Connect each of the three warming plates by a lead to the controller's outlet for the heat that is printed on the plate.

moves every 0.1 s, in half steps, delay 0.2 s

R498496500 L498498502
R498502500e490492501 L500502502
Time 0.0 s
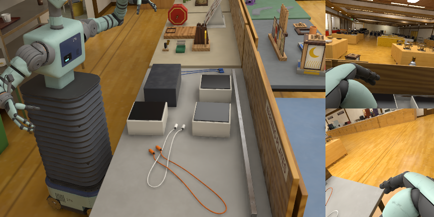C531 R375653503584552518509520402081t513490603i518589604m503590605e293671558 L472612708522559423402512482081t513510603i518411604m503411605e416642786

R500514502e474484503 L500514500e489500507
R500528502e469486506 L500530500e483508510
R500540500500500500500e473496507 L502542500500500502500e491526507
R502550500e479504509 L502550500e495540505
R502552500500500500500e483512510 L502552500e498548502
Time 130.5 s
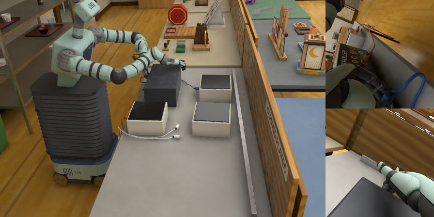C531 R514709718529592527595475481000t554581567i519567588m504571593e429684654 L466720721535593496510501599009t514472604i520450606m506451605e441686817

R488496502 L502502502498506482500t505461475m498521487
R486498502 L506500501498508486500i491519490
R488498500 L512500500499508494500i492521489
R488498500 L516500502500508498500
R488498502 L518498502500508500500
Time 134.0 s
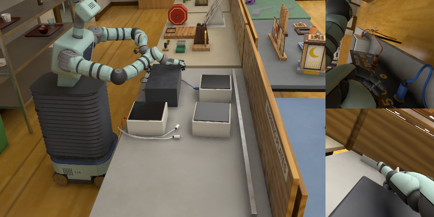C531 R513709718529592527595476481000t554581567i519566588m504571593e429685654 L468709725543590492518501598029t513481604i520440606m505439605e441680821

Ri500501500 L494514485502492528500t500499500i500501500m500501500
L494522483502492532500
L494526485500494530500
L495528491501496520500
L498528496
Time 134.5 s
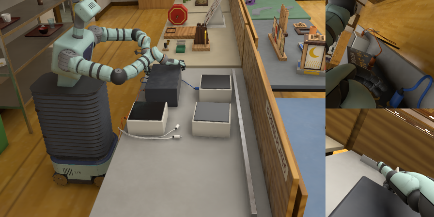C531 R513709718529592527595476481000t554581567i519567588m504571593e429685654 L467714722524597494512503599026t513480604i520441606m505441605e442680817

L496520499
L496512501
L498504500
hold
hold
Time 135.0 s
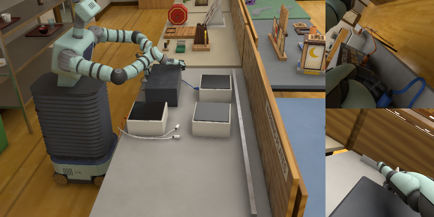C531 R513709718529592527595476481000t554581567i519567588m504571593e429685654 L467720721519598495511503599027t513480604i520441606m505441605e442684816

Lt500496500i500506500m500505500
hold
Lt500496500i500506500m500505500
Lt500496500i500507500m500505500
Li500507500m500505500
Lt500497500m500505500
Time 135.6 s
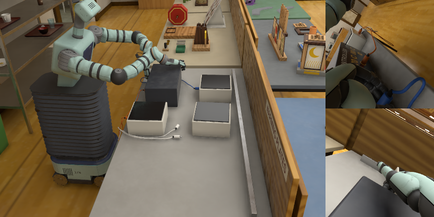C531 R513709718529592527595476481000t554581567i519567588m504571593e429685654 L467720721519598495511503599017t513476604i520447606m505446605e442684816

Lt500497499i499504498m500502499
Lt501487496i498508497m500506497
Lt502478492i498512495m499510495
Lt503476490i498514494m499511494
Lt503476490m499512494
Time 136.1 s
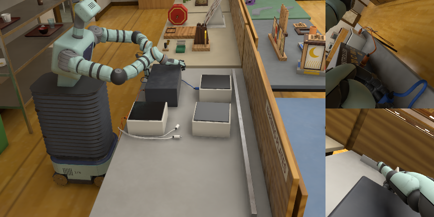C531 R513709718529592527595476481000t554581567i519567588m504571593e429685654 L467720721519598495511503599010t513473604i520451606m505450605e442684815

Li496514494
Lm500511495
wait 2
R496496501 L500498500499498496500t505466481i497521490m498517491
R494496503 L500498500499496494500t507459473i496525487m498521488
R492498503 L504498499499500496500
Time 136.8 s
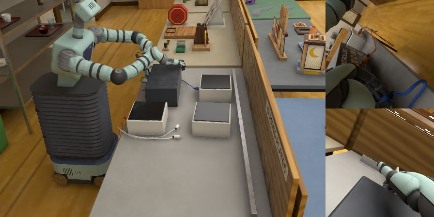C531 R513709718529592527595476481000t554581567i519567588m504571593e429685654 L466720721519598495511503599010t512473604i518451606m506450605e442684816

R490498501 L510498499500506498500t507458472i493526487m497522487
R488498500 L516498500500508500500i493526486
R488498502e499496496 L520500501500508500500
R488498502i500494499 L520500501500506498500
Ri500491499m500496500 L518498502
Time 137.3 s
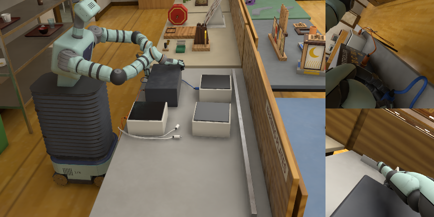C531 R511709718529592527595475481000t554581567i519572589m504572593e428685653 L468720721521598493514504599008t515471604i521450606m505451605e442685815

Ri500489498m500495499
Ri500487497m499493499 L506500503
R502498502i500485497 L498500502500496498500
R512498502i499484496m499491498 L490500503500494498500
R508496501i499486496 L490500503500496500500
